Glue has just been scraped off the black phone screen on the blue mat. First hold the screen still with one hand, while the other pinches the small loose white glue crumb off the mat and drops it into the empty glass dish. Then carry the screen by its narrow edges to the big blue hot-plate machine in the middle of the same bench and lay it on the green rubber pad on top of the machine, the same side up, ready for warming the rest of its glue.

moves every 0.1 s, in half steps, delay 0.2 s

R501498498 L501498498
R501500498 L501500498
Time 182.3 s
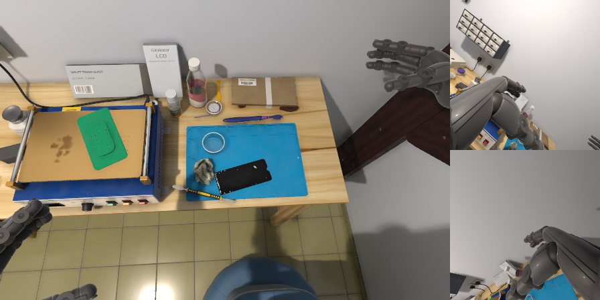C566 R576592333402516513517528594096t517487622i529606624m506607625r482607621e624596228 L455582254573523565566504425096t517513622i529394624m506393625r482393621e470581136

R501506498e504510502 L501508498e504512502
R501516498e506520501 L502518496e505524502
R503526497e506530501 L502526496e505532502
R501534498e504536500 L501532498e505538504
R501542498e504540500 L501542498e506544505
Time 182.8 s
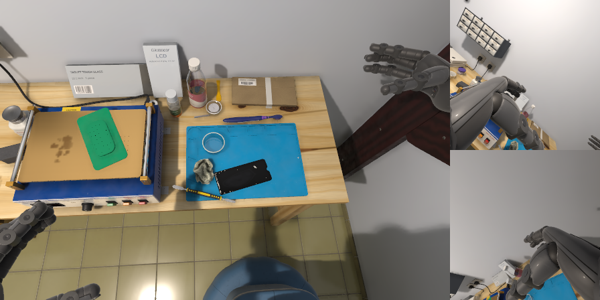C566 R576596333402516513517528594096t517487622i529606624m506607625r482607621e625600228 L455586254573523564566504425096t517513622i529394624m506393625r482393621e472585136

R501550498e504542500 L501550498e508546506
R501546498e503542499 L503544499e506544505
R501542498e502542501 L503540499e505542504
R501538498e504542502 L501538498e504540502
R502538496e504542502 L499538497e504540502
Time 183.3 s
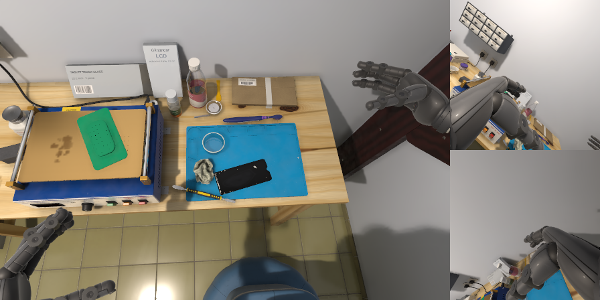C566 R576609333402516513517528594096t517487622i529606624m506607625r482607621e626611228 L455599254573523564565504425096t517513622i529394624m506393625r482393621e474597138

R502536496e504542502 L501536498e504538502
R501538498e504542502 L501538498e504540502
R501538498e503542503 L501536498e504540502
R503538499e504542502 L501538498e505540504
R501538498e504542502 L501538498e505538502
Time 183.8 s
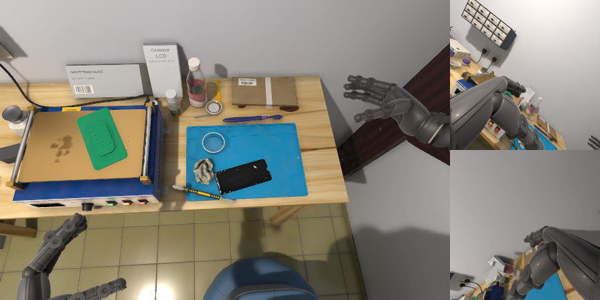C566 R576620333402516513517528594096t517487622i529606624m506607625r482607621e627623228 L455610254573523565566504425096t517513622i529394624m506393625r482393621e475608138

R501536498e504542502 L502536496e504538502
R501538498e504544502 L502538496e505538502
R501540498e502544501 L501540498e505540504
R501540498e502544501 L500540500e506540507
R501536498e504542502 L501536498e505538504
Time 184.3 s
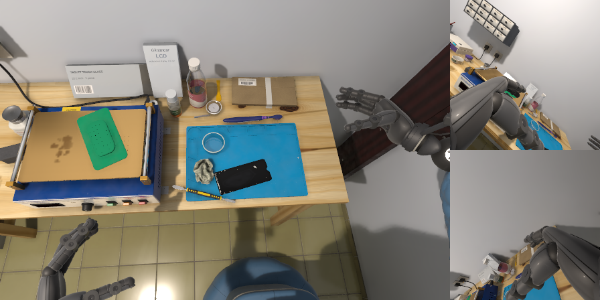C566 R576631333402516513517528594096t517487622i529606624m506607625r482607621e628635228 L455622254573523565566504425096t517513622i529394624m506393625r482393621e476619139

R501534498e504542502 L501536498e505538504
R501538498e504542502 L501538498e506538505
R501538498e504542502 L501538498e506538505
R501536498e505542502 L501536498e506538505
R502536496e505542502 L501536498e506538505
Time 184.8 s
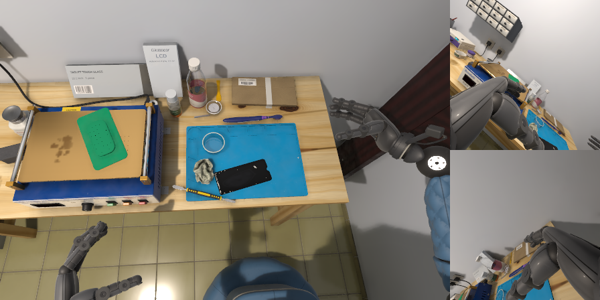C566 R576642333402516513517528594096t517487622i529606624m506607625r482607621e629647228 L455633254573523565566504425096t517513622i529394624m506393625r482393621e478629140

R502536496e505542502 L501536498e508538506
R501534498e505542502 L502536496e508538506
R501528498e506542505 L502530496e506536505
R501520498e506538505 L501520498e503532503
R499510497e506522505 L501512498e503520503
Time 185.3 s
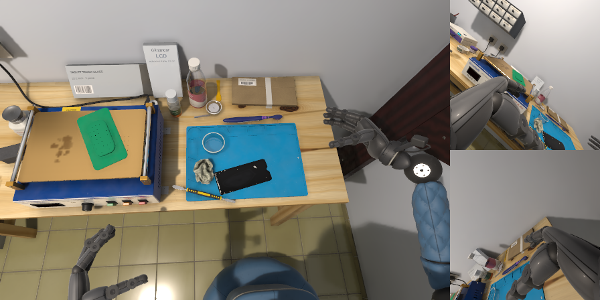C566 R576653333402517513517528594096t517487622i529606624m506607625r482607621e631658229 L455643254573523565566504425096t517513622i529394624m506393625r482393621e480640142

Le503508503
R501496498
hold
hold
hold
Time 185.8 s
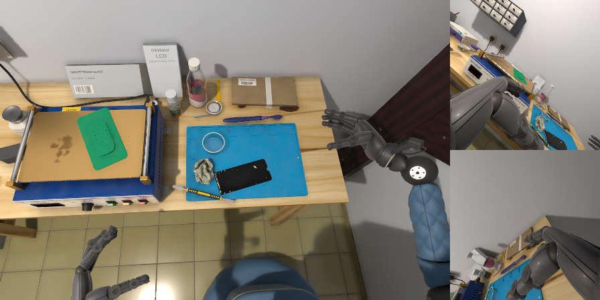C566 R576654333402516513517528594096t517487622i529606624m506607625r482607621e632661229 L455645254573523565565504425096t517513622i529394624m506393625r482393621e481642142

hold
Rm500492500r500498500
Rm500470495r502475501
Rm500447475r505446485
Ri500499500m500449455r504441459
Rm500470458r502462447
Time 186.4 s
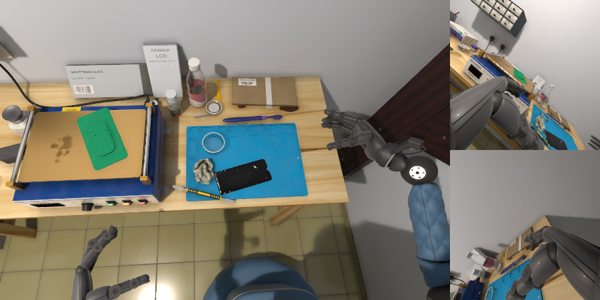C566 R576654333402516513517528594087t517487622i529606624m506574618r485578620e632661229 L455645254573523565566504425096t517513622i529394624m506393625r482393621e481642142

Rr501486465
Rm500498491
Rr500500495
R501498498501498498500t500503501i499492501 L503498499t500497501i500503501m500503500r500503500
R500496500497494492500t500508502i499486502 L514502508496504500500t500492502i499508501m500509500r501509500e473486492
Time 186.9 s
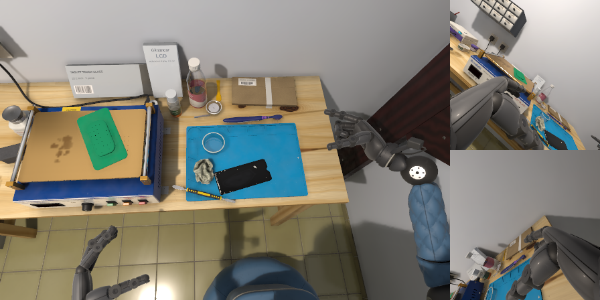C566 R576654333402516513517528594071t517487622i529605624m506544575r487539570e632661229 L455645254573523565566504425096t517513622i529394624m506393625r482393621e481642142

R499496502492490483500t500511502i499485498 L528508520490508498500t500489501i499511501m500512500r501512500e444470483
R497494503488486477500t500510501i499487493 L545512527486512498500t500489501i499512500m500512500r501512500e428468489
R497494501487484474500t500510497i499488486 L557514530485516500500t500498500i500500501m500499500r500505500e428478503
R500494500487484470500t500510493i499489487 L563514531485518500500t500488501i500506501m500503500r500505500
R499494497485484469500t500511488i499490492 L564512529485518500500t500498500i500503500m500503500r500502500
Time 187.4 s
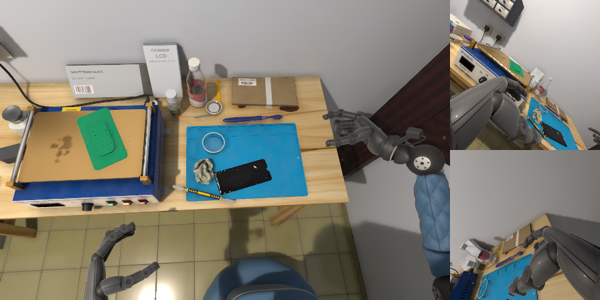C566 R576654333405532501512533594046t517501624i527582617m506544575r487540567e636657238 L464648260579528555558496419078t517501624i528407625m506406625r483407621e467636141

R497494497485486469500t500512486i499490497 L565510527486518502500t500498500i500503499r500503500
R497492497488488468500t500511490i499490499 L567508526487518505500t500501499i500499499m500504500
R496492494488490468500t500510495i499488500 L568508524487518505500t500495500i500501500m500502500
R494494493489492466500t500510499i499495500 L568508524488520508500t501478499i499511500m500507499
R493494492492494465500t500511500i499495500 L565508525489520510500t500497500i500502500m500502500
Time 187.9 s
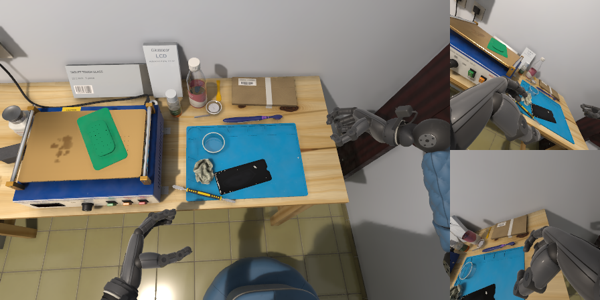C566 R575654332420558485512541590020t517519608i526566609m506544575r487540567e639649251 L483652267586536537544485411069t517496624i528409625m506410625r484410621e454638150

R490494493493494466500i500496500 L562508528490520513500t500506499m500499500
R488496492494496464500t500507500 L560510532492518514500e488542580
R486500492497496463500t500498499i500497499r500500499 L558510537493516516500e495544588
R484502491501498465500t501505496i499490494m500500498r500500497 L555512543495514520500i500499500e501542595
R482506492504498467500t500501500i500501500m500500501r500500499 L554512546499512522500e509538596
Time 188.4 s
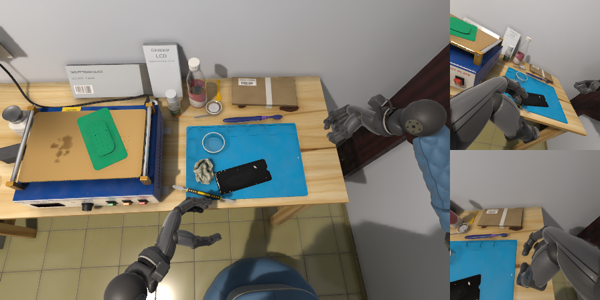C566 R573654330444580477522541589005t517530608i525559609m506544575r487540567e636641261 L500655275586549517530481406067t517495623i527412625m506411624r484410621e449649170

R478510490507498466500t500502501i500503502m500500501r500500501 L552512550502508521500e520536591
R479516488509496465500t499498501i500504502m500500501 L550514549503506521500e533534583
R477522487513494466500t500501501i500502501 L550516549506504520500e542530572
R474530484516494470500t500502500 L551516547511500520500e548528559
R473538481518492471500t500502500 L552516541516500518500
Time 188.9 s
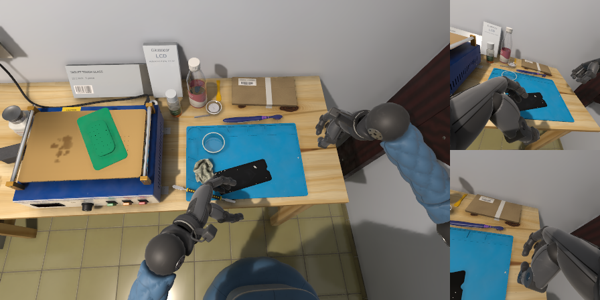C566 R569659328474595483531525592004t517531608i525559609m506544575r487540567e630637266 L514661289575565512525488404068t517496623i527411625m506410624r484410621e456658193

R474546479519488473500 L552514535517500516500
R479548479517486477500 L544512524516500514500
R486546478515488481500 L534508513513500510500
R493528486509494489500 L520504505508500506500
R498512495503498497500 L510500502
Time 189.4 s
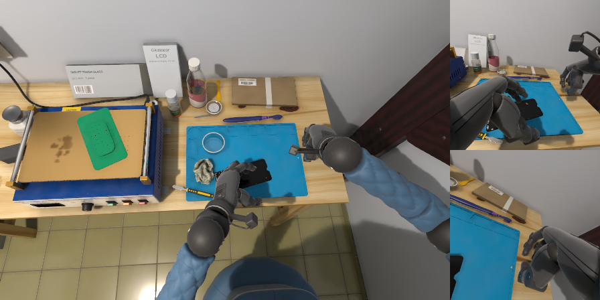C566 R564672324498600498524502597003t517533608i525560609m506544575r487540567e626641264 L525665298565573521526505404068t517496623i527411625m506410624r484410621e467663200

L504500500502500501500
hold
hold
hold
R501498498501500498500
hold
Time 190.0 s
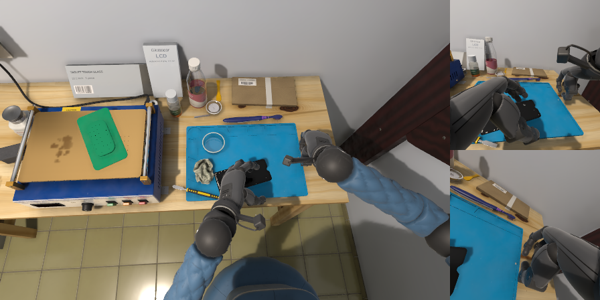C566 R563674323500600499524501597003t517533608i525560609m506544575r487540567e626642263 L527666299564573522526507404068t517496623i527411625m506410624r484410621e469664200

L500496496
hold
L501496498
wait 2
R497514497501500503500 L501514498501502498500
R496532494 L501528498
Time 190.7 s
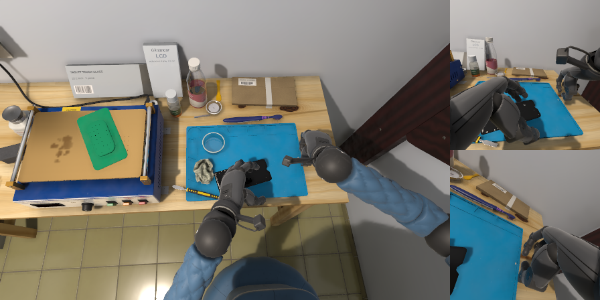C566 R563674324500600500524500597003t517533608i525560609m506544575r487540567e626642264 L527665299564573522526507404068t517496623i527411625m506410624r484410621e469663200

R498534495 L499530497
R499522497 L501522498
R499512497 L501518498
R499506497e501496503 L501510498
L501504498
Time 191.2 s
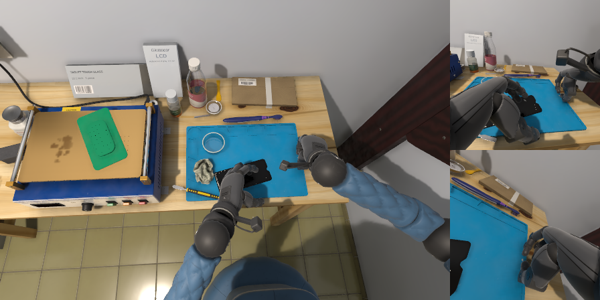C566 R563681323499600500524500597003t517533608i525559609m506544575r487540567e626644261 L527672299565573522525507403068t517496623i527411625m506410624r484410621e468663197

hold
hold
Rt500504500i499495500
hold
Rt500504500
Rt500503500i499495500
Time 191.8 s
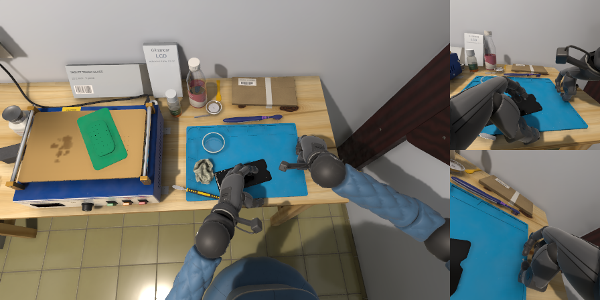C566 R563681323499600501524500597000t517535607i525558609m506544575r487540567e626643262 L527673299565573523525508404068t517496623i527411625m506410624r484411621e468663197

Rt500503500
Ri500496500
Rt500499500i500499499
Rt501501499i500497498m500500498r500500498
Rt501502499m500500497r500500497
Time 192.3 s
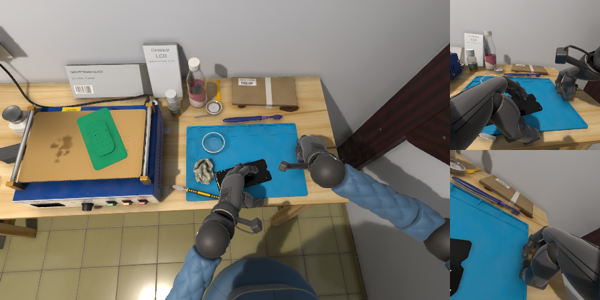C566 R562681323499600500524500597000t517538607i524553609m506544575r487540567e626643262 L527673299565573523525508404068t517496623i527411625m506410624r484411621e468663197

Rt501503499i500496498m500500497
Rm500500497r500500497
Rm500500497r500500497 Lr500500501
hold
Rm500500497r500500497
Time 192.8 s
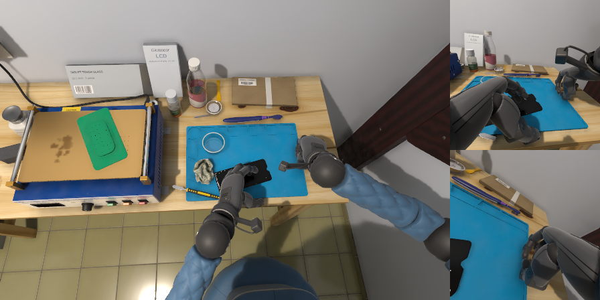C566 R562681323499600500524500597000t517538607i524553609m506544570r487540562e626643262 L527673299565573523525508404068t517496623i527411625m506410624r484411621e468663197

R501496498
R502484496m500500497r500501498
R501470498
R503462499 Lr500499500
R501470498m500500499r500501499
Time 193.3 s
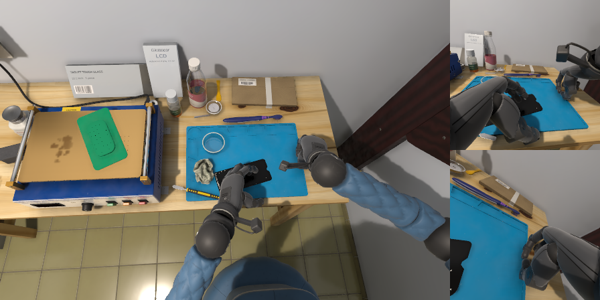C566 R562678323499600500524500597000t517537607i524553609m506544566r487541559e626643262 L527673299565573523525508404068t517496623i527411625m506410624r484411621e468663197

R501484498
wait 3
Lr500499500
hold
R501496498
hold
hold
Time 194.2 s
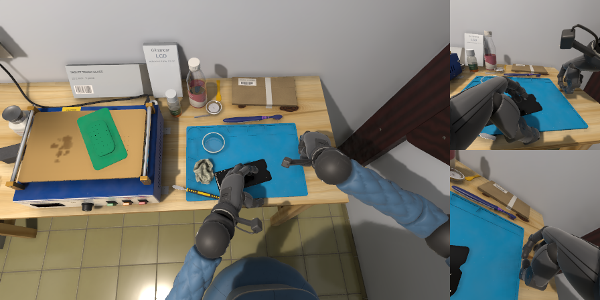C566 R563674323499600500524500597000t517537607i524553609m506544566r487542558e626642263 L527673299565573523525508404068t517496623i527411625m506410624r484411621e468663197

hold
R484492517499492506500
R463488534499482513500
R438484540498474514500
R420482536498470519500
R406480528499470522500e454478523
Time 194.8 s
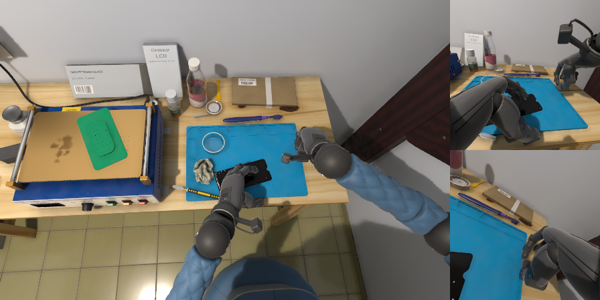C566 R557673328494600499515502599000t517537607i524553609m506544566r487542558e622639266 L527673299565573523525508404068t517496623i527411625m506410624r484410621e468663197

R400482518500472520500
R396484507498472519500
R394486502498472519500
R395490498500472520500e440478510
R397494495500470520500e448464518
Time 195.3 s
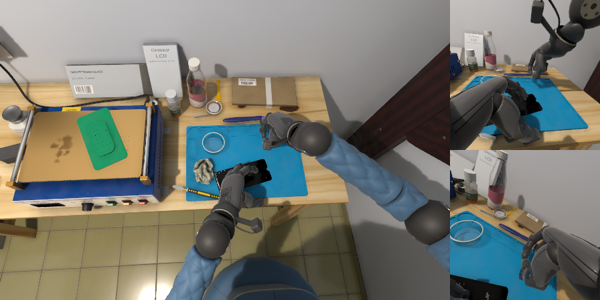C566 R530669333477597492487505599000t517537607i524553609m506544566r487542558e607634270 L527673299565573523525508404068t517496623i527411625m506410624r484411621e468663197

R402500493497468521500e454454523
R413504493497470521500e454452519
R435510497498474519500e458462510
R459512499499478517500e465474504
R480508500499486511500e479484502
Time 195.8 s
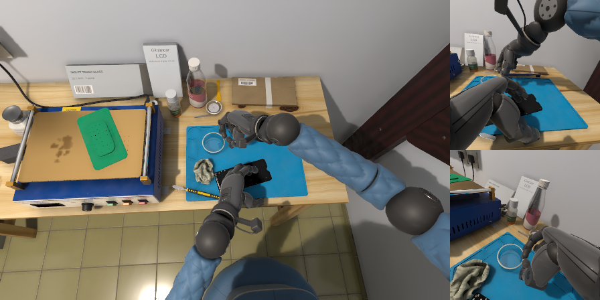C566 R503669332464592482459502591000t517537607i524553609m506544566r487542558e594623275 L527673299565573523525508404068t517496623i527411625m506410624r484411621e468663197

R494502499e490490502
Re497496503
hold
hold
hold
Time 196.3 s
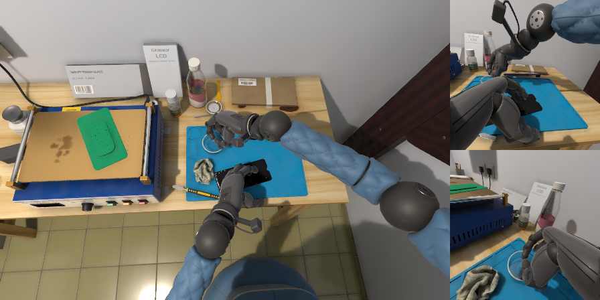C566 R498671332460589478451500587000t517537607i524553609m506544566r487542558e592621275 L527673299565572523525508404068t517496623i527411625m506410624r484410621e468663197

hold
hold
R503496497
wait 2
R502498496
hold
Rt500502499i500498499
Rt500501500i500499500
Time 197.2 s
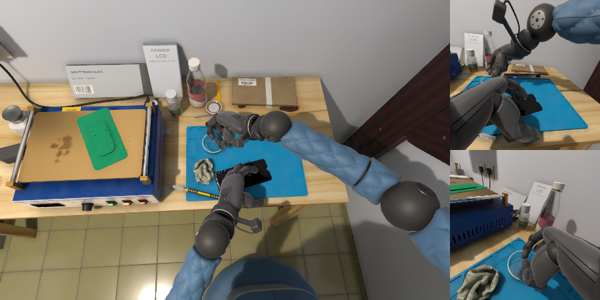C566 R499671332460589478451500587000t517537607i524553609m506544566r487542558e592621275 L527673299565572523525508404068t517496623i527411625m506410624r484410621e468663197

R503494499t500499500i500501500
Rt500498500i500502500e502488505
R501494498t500497500i500503500 Lr500500499
R501494498t500493500i501508500m500500504r500499503
R502494496t500496500m500500506r500499505e502490505 L501500498
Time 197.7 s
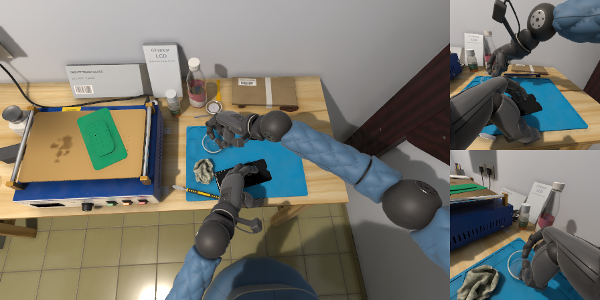C566 R499670332460589478451500587000t517536607i525555609m506544566r487542558e593620276 L527673299565573523525508404068t517496623i527411625m506410624r484410621e468663197

R502490496m500500506r500499506e505486509 L501486498r500500501
R503486499m500500505r500499505e503484508 L500472500497500501500
R503476497e507478510 L498468504496498509500
R505464498501500503500m500500502r500500502e513472515 L496474509492498518500
R509462500506502507500r500500501e528478515 L493484516488498525500
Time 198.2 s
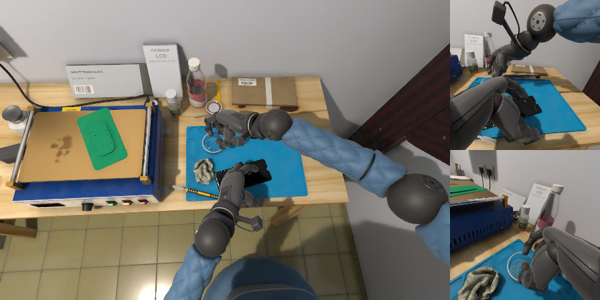C566 R499668332460589478451500587005t517532607i525562609m506544573r487540565e595616278 L526669299563575522525506403068t517496623i527411625m506410624r484410621e469663200

R514466502510504511500m500500501e541492512 L490490522488496532500
R520468505515506516500e551504508 L490494522487496534500
R525464507516506518500 L491494520486498535500
R532466508516506518500 L494498519486498535500
R534466511518506519500 L496500518489496534500
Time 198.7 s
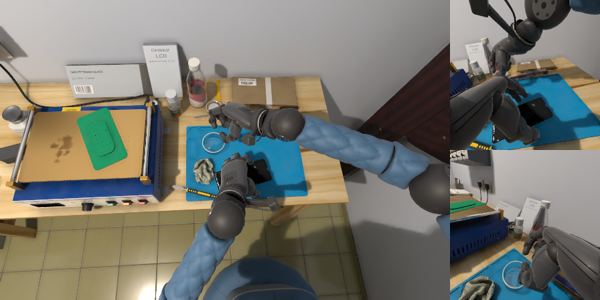C566 R502659334450586489456485589005t517532607i525562609m506544575r487540566e606614282 L523667304538591513527502404068t517496623i527411625m506410624r484410621e472662217

R540470514518506519500 L496506514489496534500
R544470515516506518500 L498508510487498534500e508476561
R548474520516506518500 L500510509488498532500e494472561
R549478522518506519500 L499510506490496526500e501478547
R554482522516506518500 L499506502495498515500
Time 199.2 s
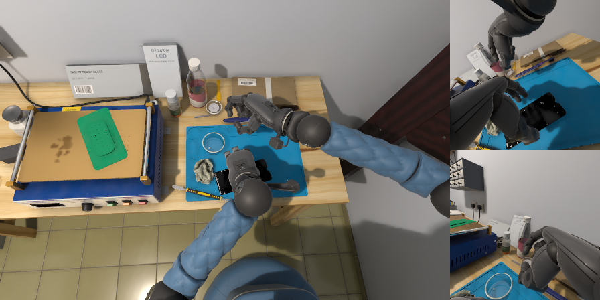C566 R513650340435576506465464587005t517532607i525562609m506544575r487540566e621621278 L521670308507600502529500404068t517496623i527411625m506410624r484410621e475657233

R555482523514506517500 L503500499498500505500
R545486521513506515500
R533492515508504510500 L501498498
R518494508505502504500
hold
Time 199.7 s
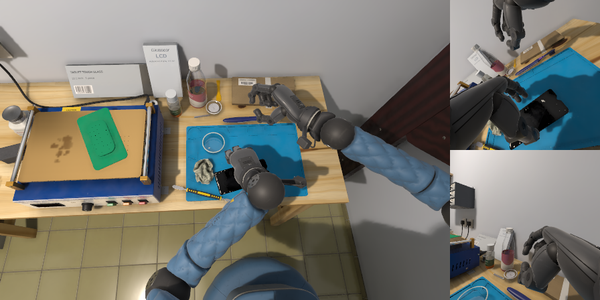C566 R525647346426565518476450583005t517532607i525562609m506544575r487540566e630629273 L521671309500600499530499405068t517496623i527411625m506410624r484410621e476656236

R499498497
hold
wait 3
R497498497
hold
hold
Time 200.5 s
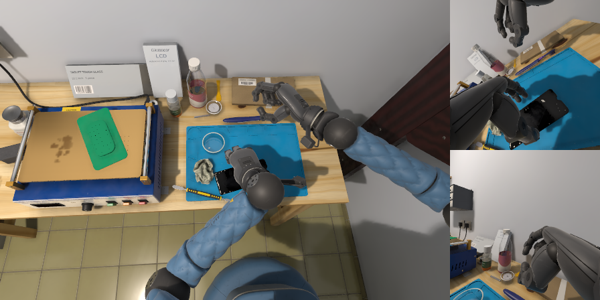C566 R526646347426564519476449583005t517532607i525562609m506544575r487540566e630629272 L520671309500600499530499405068t517496623i527411625m506410624r484410621e476656236

hold
R499496497 L499514497502500501500
L500528496
L500528496502502501500
L501518498
L501508498
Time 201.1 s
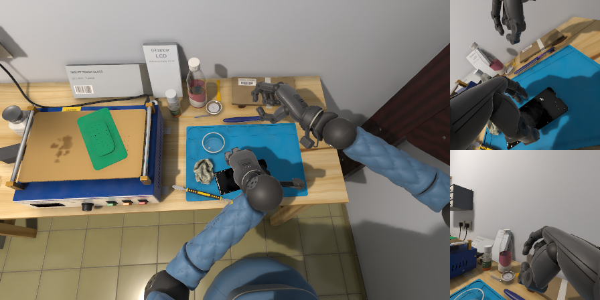C566 R525646347426564519476449583005t517532607i525562609m506544575r487540566e630629273 L520675308500600500530500405068t517496623i527411625m506410624r484410621e475657234

hold
hold
Lt500493500i500503499m500505500r500505500
hold
Li500504500r500505500
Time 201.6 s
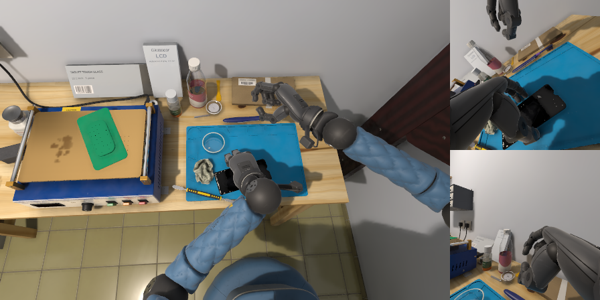C566 R526646347426564519476449583005t517532607i525562609m506544575r487540566e630629273 L520677308500600501530501405067t517495623i527412625m506411624r484411621e475657233

Lt500494500i499506500m500505500r500505500
Lm500505500r500505500
Lt500494500i499505500m500505500r500505500
Lt500495500i500505500m500505500r500505500
Lt500495500i500505500m500505500r500505500
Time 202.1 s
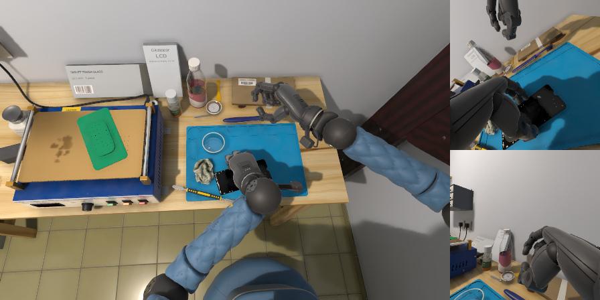C566 R526646347426564519476449583005t517532607i525562609m506544575r487540566e630629273 L520677308500600501530501404054t517489623i527419624m506417624r484420621e475657233

Lt500496500i500505500m500500501r500505500
Lt500501500i500500501r500502500
Lt500496500i500502500m500501500
Lt500493499i500505499m500503499
Lt501490499i500506499
hold
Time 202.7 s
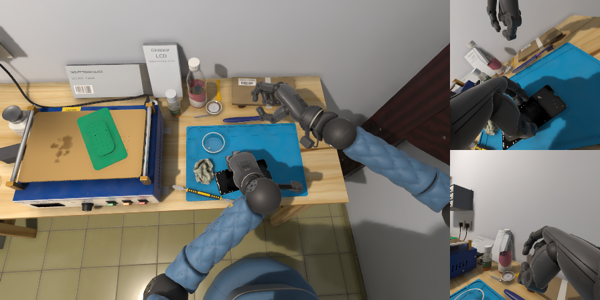C566 R526646347426564519476449583005t517532607i525562609m506544575r487540566e630629273 L520677308500600501530501405050t517486623i527420625m506418625r485425621e475657233

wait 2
L501486498
L498468499
L489442506
L475428511500502500500
L461432517500512500500
L452440522500522500500e454472528
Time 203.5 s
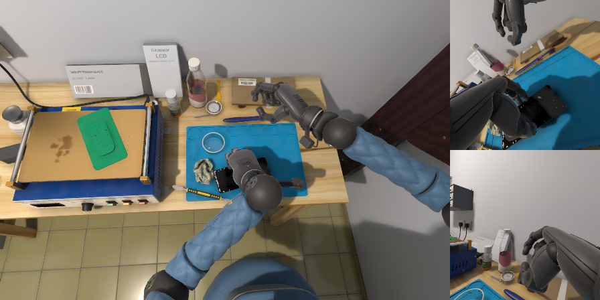C566 R526646347426564519476449583005t517532607i525562609m506544575r487540566e630629273 L519668309500600500529501404050t516486623i527420625m506418625r485425621e475655238

L447446524500532500500
L445446525500536500500
L434440525500536500500
L423432529500538500500
L415434527500538500500
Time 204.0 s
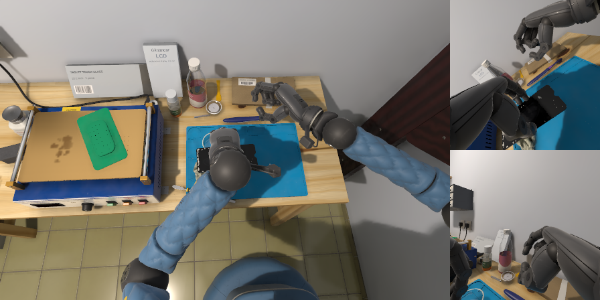C566 R525646347426564519476449583005t517532607i525562609m506544575r487540566e630629273 L505653316500600500504500400050t516486623i527420625m506418625r485425621e460647243

L412438524500538500500
L412444519500538500500
L409450516500536500500
L407460510500536500500
L404470507500538500500
